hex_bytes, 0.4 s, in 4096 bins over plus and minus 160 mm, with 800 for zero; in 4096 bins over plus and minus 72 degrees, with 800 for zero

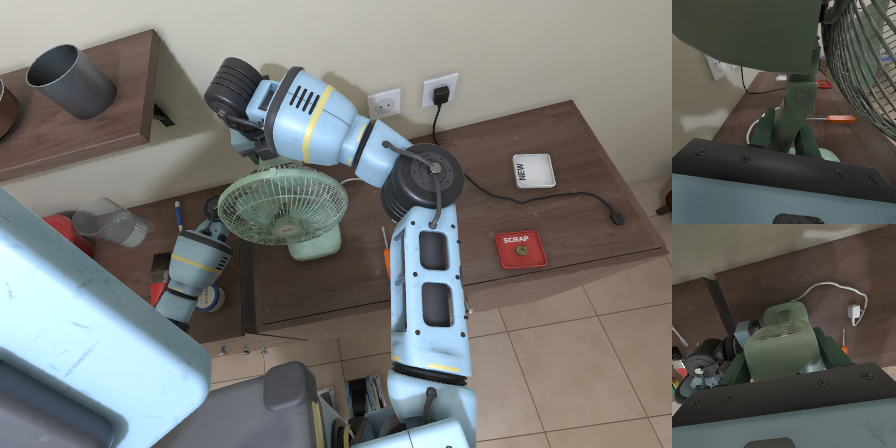R -212 520 382, -1 99 11, 99 -1 17, 76. L -189 642 350, 98 13 17, 13 25 -96, 27. Base. Camera 786, -16 91 39, 98 18 0

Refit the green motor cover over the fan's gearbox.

83F8067D37FC8117FB6337EE82E8037F97FC821D5E800800800
